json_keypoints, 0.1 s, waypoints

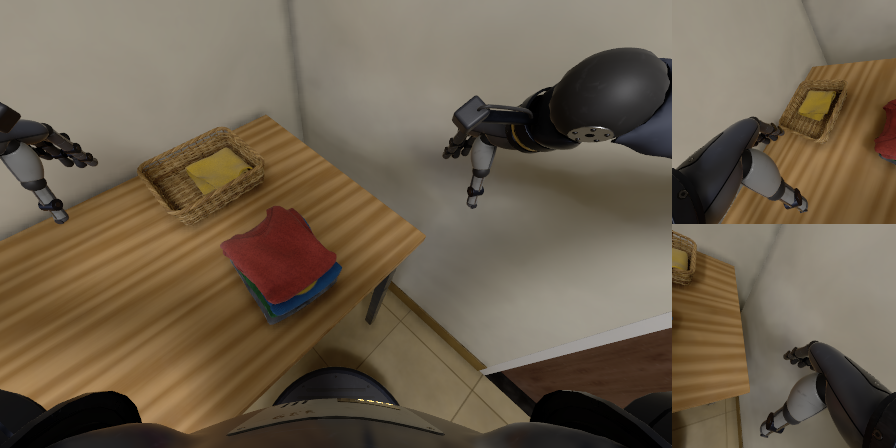R 450 -210 258, 0 0 -100, 100 6 0, 96, tips 15 -10 124, 21 103 125, 4 104 126, -12 104 122, -28 102 104. L 405 396 282, 1 1 -100, -98 -18 -1, 96, tips 15 9 124, 22 -103 125, 4 -103 126, -13 -104 122, -28 -102 104. Base. Head 0 55. Camera 122 0 583, 57 0 -82, 0 -100 0
{"right": {"points": [450.3, -211.0, 378.3, 392.5, -213.8, 258.3, 508.3, -207.2, 258.4], "thumb": [14.5, -9.8, 123.7], "index": [21.3, 102.9, 125.2], "middle": [3.7, 103.9, 125.8], "ring": [-12.4, 104.3, 121.8], "little": [-28.2, 102.0, 103.6]}, "left": {"points": [403.3, 394.5, 401.9, 347.7, 385.6, 281.1, 461.9, 406.0, 282.8], "thumb": [14.8, 9.2, 123.9], "index": [21.5, -103.1, 125.1], "middle": [3.7, -102.9, 125.6], "ring": [-13.0, -103.7, 122.1], "little": [-27.6, -101.7, 103.7]}, "base": [0.0, 0.0, 0.000], "head": [-0.002, 0.960]}

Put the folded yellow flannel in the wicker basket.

{"right": {"points": [449.3, -210.9, 381.4, 391.3, -213.2, 261.4, 507.2, -207.7, 261.4], "thumb": [14.6, -12.6, 123.0], "index": [21.4, 105.8, 124.2], "middle": [3.7, 105.2, 125.7], "ring": [-12.5, 105.7, 121.7], "little": [-28.4, 104.0, 103.1]}, "left": {"points": [385.6, 396.1, 404.3, 329.8, 382.5, 284.0, 441.9, 411.2, 284.5], "thumb": [14.8, 10.8, 123.4], "index": [21.5, -105.5, 124.3], "middle": [3.7, -106.2, 125.5], "ring": [-12.5, -105.6, 122.1], "little": [-27.6, -104.0, 103.2]}, "base": [-0.3, 0.0, -0.001], "head": [-0.002, 0.957]}
